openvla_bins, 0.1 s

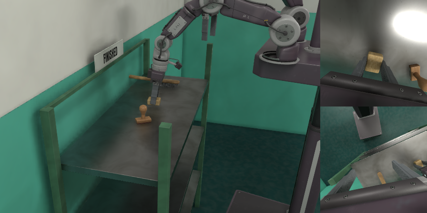R 229 -335 1525, -1 91 41, -44 36 -82, 110. L -27 -31 1441, -16 89 42, -15 40 -90, 41. Camera 600, 2 -91 -41

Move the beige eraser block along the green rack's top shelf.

127 128 128 128 128 128 255 128 128 129 128 128 128 73
